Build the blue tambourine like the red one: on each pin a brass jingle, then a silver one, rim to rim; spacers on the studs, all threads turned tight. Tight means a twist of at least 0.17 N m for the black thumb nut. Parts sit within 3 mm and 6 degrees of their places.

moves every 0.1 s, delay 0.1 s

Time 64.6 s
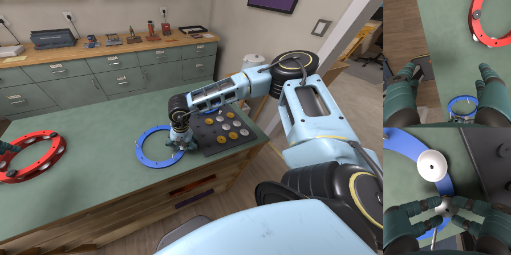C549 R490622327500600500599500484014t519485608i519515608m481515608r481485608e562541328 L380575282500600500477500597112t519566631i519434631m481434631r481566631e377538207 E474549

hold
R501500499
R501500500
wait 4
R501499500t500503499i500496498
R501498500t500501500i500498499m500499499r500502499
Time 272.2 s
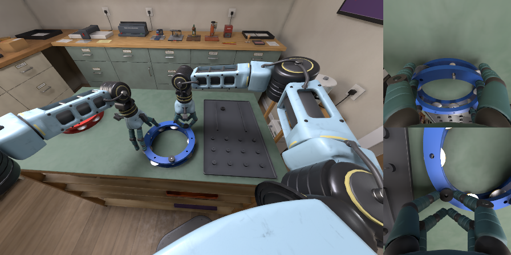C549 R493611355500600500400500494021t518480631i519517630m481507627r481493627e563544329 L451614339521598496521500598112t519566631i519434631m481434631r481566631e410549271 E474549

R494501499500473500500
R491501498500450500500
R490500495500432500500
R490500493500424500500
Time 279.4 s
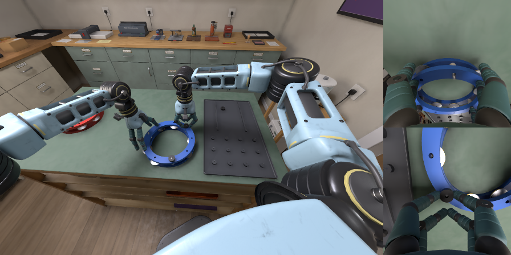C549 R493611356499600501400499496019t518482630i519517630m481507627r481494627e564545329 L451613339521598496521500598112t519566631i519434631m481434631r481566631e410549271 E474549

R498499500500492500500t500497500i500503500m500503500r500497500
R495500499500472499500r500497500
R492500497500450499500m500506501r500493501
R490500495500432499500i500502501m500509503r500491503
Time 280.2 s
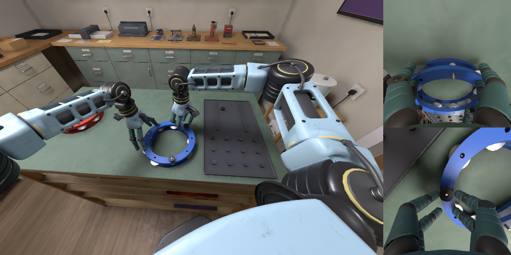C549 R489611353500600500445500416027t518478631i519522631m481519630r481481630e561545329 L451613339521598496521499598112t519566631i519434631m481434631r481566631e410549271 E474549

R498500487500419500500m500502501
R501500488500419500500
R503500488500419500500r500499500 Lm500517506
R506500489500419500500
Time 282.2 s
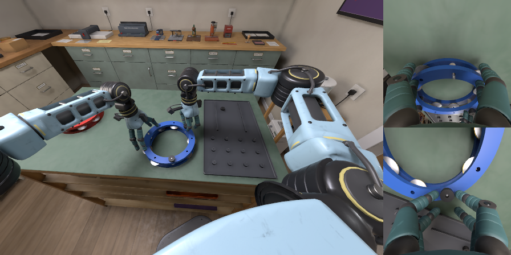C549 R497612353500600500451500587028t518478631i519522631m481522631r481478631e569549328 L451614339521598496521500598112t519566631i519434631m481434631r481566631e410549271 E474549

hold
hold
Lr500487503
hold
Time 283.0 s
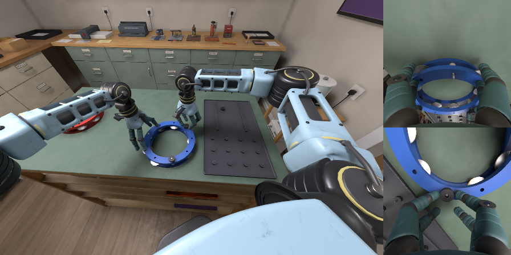C549 R496612355500600500415500553022t518481631i519519631m481518631r481480631e567550328 L451614339521598496521500598112t519566631i519434631m481434631r481566630e410549271 E474549

R501500499500508500500t500501500i500499500m500497500r500504501
R503500497500527500500t500504498i500495498m500495498r500504499
R505500494500550500500t500509496i500487495m500488495r500510496e506496498 Lr500487505
R505500491500567500500t500513495i500480492m500482492r500516493
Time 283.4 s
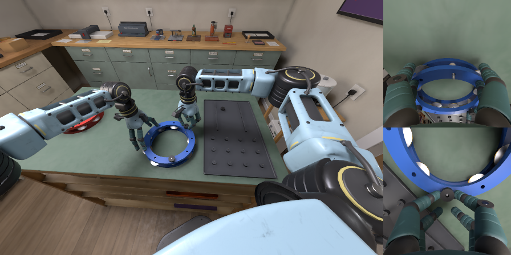C549 R496612354500600500424500565020t518483631i519519631m481514631r481484631e568550328 L451614339521598496521500598112t519566631i519434631m481434631r481566631e410549271 E474549

R505500489500576500500t500513495i500480492r500515493
R502500488500580500500t500513495i500480492
R500500488500581500500r500508497
R497500488500581500500e500498500
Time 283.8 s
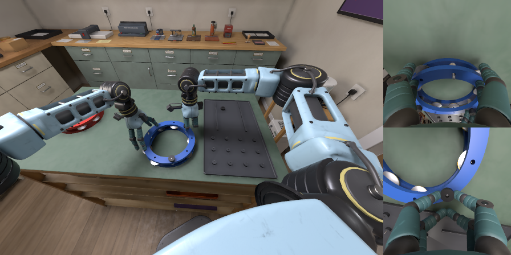C549 R498611351500600500493500600017t518484630i519517631m481505627r481493627e570548328 L451613339521598496521500598112t519566631i519434631m481434631r481566631e410549271 E474549

R495500488500581501500e499496500
R492500490500581501500e495495501
R490500491500581501500
R489500494499581500500
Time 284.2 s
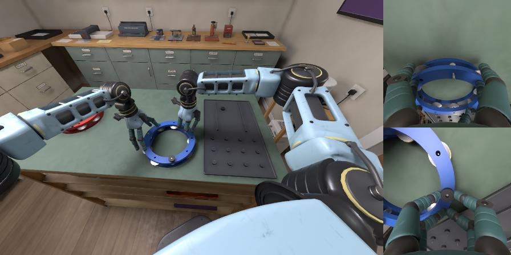C549 R496611347500600501579500562017t518484630i519517631m481505627r481493628e569547328 L451613339521598496521500598112t519566631i519434631m481434631r481566631e410549271 E474549

R488500496499581500500
R487500499500581500500
R487500501500581500500e487498503
R487500504500581500500e486497503
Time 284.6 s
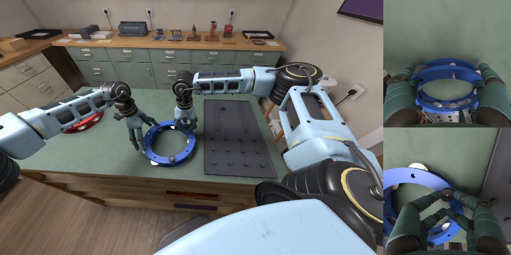C549 R492611347500600500598500480017t518484630i519517631m481505627r481493628e566547329 L451613339521598496521500598112t519566631i519434631m481434631r481566631e410549271 E474549

R488500506500581500500e488495502
R490500508500581500500
R492500510500581500500
R495500511500581500500
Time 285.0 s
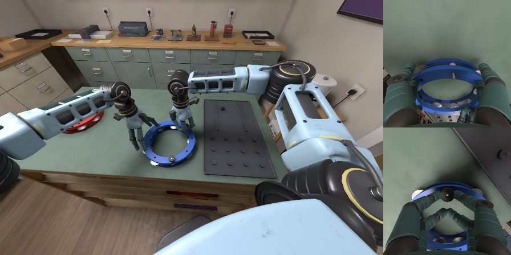C549 R489611349500600500548500412017t518484631i519517631m481505627r481493628e562546329 L451613339521598496521500598112t519566631i519434631m481434631r481566631e410549271 E474549

R497500512500581500500
R500500512500581500500
R503500512500581500500e499498500
R505500511501581500500e502495499
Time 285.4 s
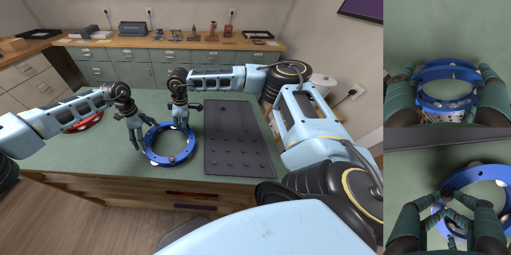C549 R489611353500600500464500407017t518484631i519517631m481505627r481493628e561546329 L451613339521598496521500598112t519566631i519434631m481434631r481566631e410549271 E474549

R507500509501581500500
R509500507500581500500 Lr500487504
R510500505500577500500
R508500503500557500500 Lm500517505
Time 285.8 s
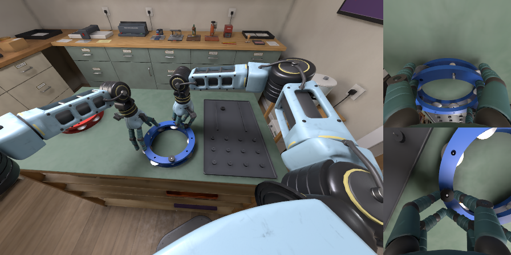C549 R491611355500600500409500458017t518484631i519517631m481505627r481493628e562545329 L451613339521598496521500598112t519566631i519434631m481434631r481566631e410549271 E474549

R504500502500534500500
hold
hold
R499500500
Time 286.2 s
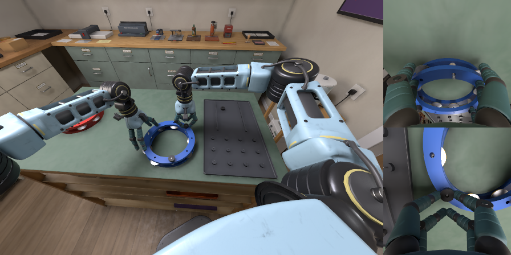C549 R493611356500600500400500496017t518484631i519517631m481505627r481493628e564545329 L451613339521598496521500598112t519566631i519434631m481434631r481566631e410549271 E474549

Lr500486503
R499500500
Rt500510497i499485494m500494498r500506497
Rt500503499i500495498m500498499r500502499
R499499500500499500500t500499500i500501500m500501500r500499500
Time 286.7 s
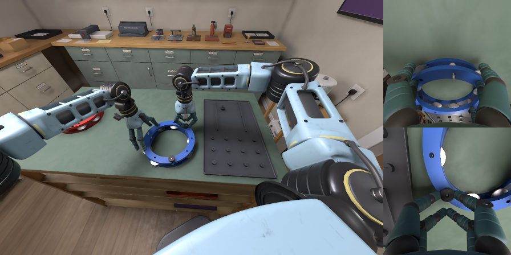C549 R493611356500600500400500496018t518483631i519517631m481505627r481493628e564545329 L451613339521598496521500598112t519566631i519434631m481434631r481566630e410549271 E474549

R499499500500497500500t500497500i500503500m500503500r500497500
R498499500500492500500t500496500i500505500m500504500r500495500 Lr500486505
R495500499500472500500m500504500r500496500
R491500497500451500500i500501500m500507501r500494501
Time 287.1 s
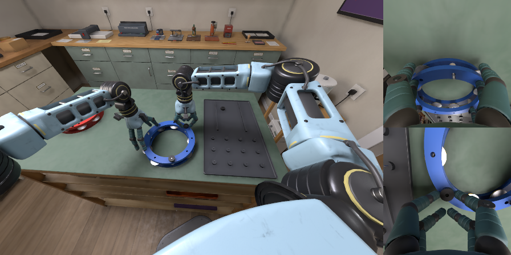C549 R493611356500600500400500491025t518480631i519521631m481508627r481489628e564545329 L451613339521598496521500598112t519566631i519434631m481434631r481566630e410549271 E474549

R489501495500433500500m500509502r500493502e490500502
R489500493500424499500i500499500m500510503r500492502
R491500491500421499500i500501500m500508503r500493502 Lr500486505
R493500489500419500500i500501500m500506502r500495502
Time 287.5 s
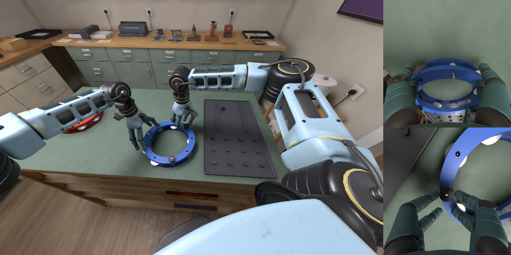C549 R490611354500600500436500423027t518478631i519521631m481518630r481481630e561545329 L451613339521598496521500598112t519566631i519434631m481434631r481566631e410549271 E474549

R495500488500419500500
R498501488500419500500
R501501488500419500500
R503501488500419500500e506501499
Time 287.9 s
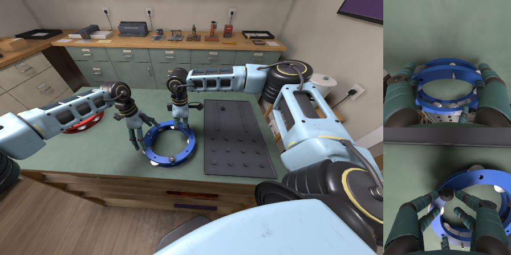C549 R489611350500600500518500402028t518478631i519522631m481521631r481478631e562547329 L451613339521598496521500598112t519566631i519434631m481434631r481566631e410549271 E474549

R506500489500419500500m500501500e509498498
R508500491500420500500
R510500493500420500500
R511500495500419500500
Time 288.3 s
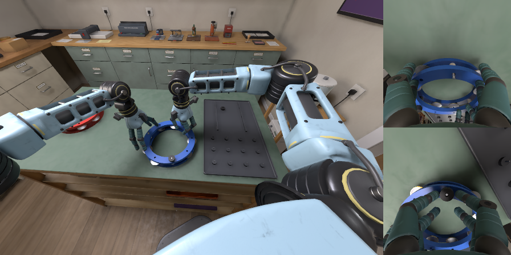C549 R491611347500600500581500441028t518478631i519522631m481522631r481478631e564546329 L451613339521598496521500598112t519566631i519434631m481434631r481566631e410549271 E474549

R512500498500419500500
R512500501500419500500
R512500504500419499500e511500497 Lm500517506
R511501506500419499500e507499498
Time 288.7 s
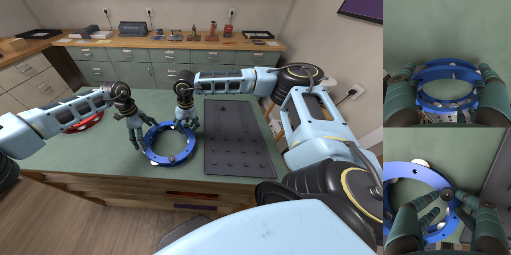C549 R495611347499600500594500534028t518478631i519522631m481522631r481478631e568547328 L451613339521598496521500598112t519566631i519434631m481434631r481566631e410549271 E474549

R509501508500419500500
R507500510500419500500 Lr500487504
R504500511500419500500
R502500512500419500500 Lm500517505
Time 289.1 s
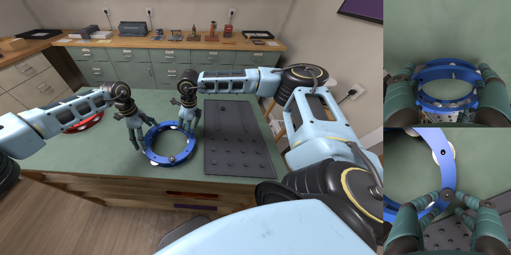C549 R498611349500600500535500594028t518478631i519522631m481522631r481478631e570548327 L451613339521598496521500598112t519566631i519434631m481434632r481566631e410549271 E474549

R499500513500419500500 Lm500517504
R497500513500419500500e493499502
R494500512501419500500
R493500510501423500500
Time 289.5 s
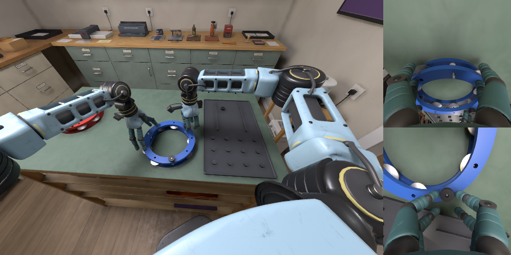C549 R497611353500600500451500587028t518478631i519522631m481522631r481478631e569548328 L451613339521598496521500598112t519566631i519434631m481434631r481566631e410549271 E474549

R493500507501443500500
hold
hold
hold
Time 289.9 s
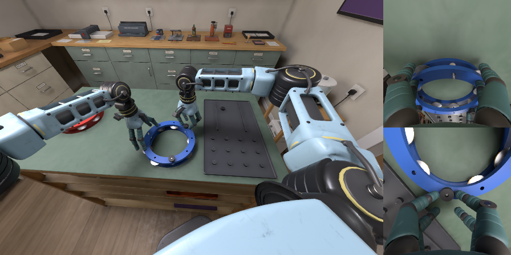C549 R496611355500600501416499554028t518478631i519522631m481522631r481478631e567549328 L451613339521598496521500598112t519566631i519434631m481434631r481566631e410549271 E474549

hold
hold
Rt500505500i500496500m500496500r500505500
R500500499500501500500 Lr500487503
R500500499499503500500i500496500m500496500r500505500
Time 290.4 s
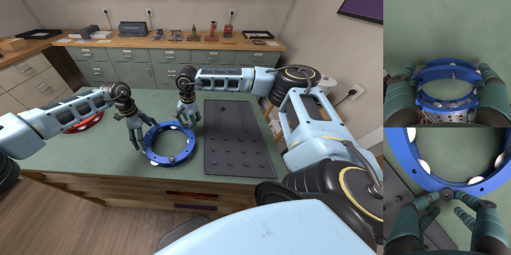C549 R496611355500600501415499553023t518481631i519520631m481520631r481481631e567549328 L451613339521598496521500598112t519566631i519434631m481434631r481566631e410549271 E474549

R501500499499508500500t500499500i500496500m500496500r500504500
R503501497500527500500t500502499i500497499r500503499 Lr500487504
R505501494500549500500t500508498i500490497m500491497r500510497
R506501491500567500500t500513495i500483493m500485493r500516493
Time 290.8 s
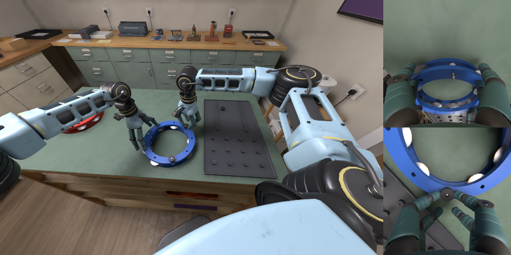C549 R496611354499600500424499565021t518481631i519519631m481516631r481485631e568549328 L451613339521598496521500598112t519566631i519434631m481434631r481566630e410549271 E474549

R505500489500576500500t501513495i500481492m500484492r500516492e506497498
R503500488499580500500t501513495i500480492m500488495r500512494e505495498
R500500488499581500500
R497500488499581500500t500512496i500480492 Lr500486505
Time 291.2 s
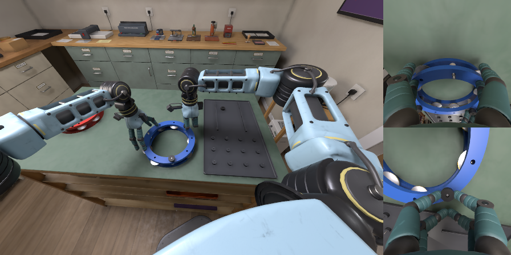C549 R498611351500600501493499600017t519484630i519518631m481507627r481495626e570548328 L451613339521598496521500598112t519566631i519434631m481434631r481566630e410549271 E474549

R495500488500581500500r500508497
R492500489500581500500
R490500491500581500500
R489500494500581500500e489498503
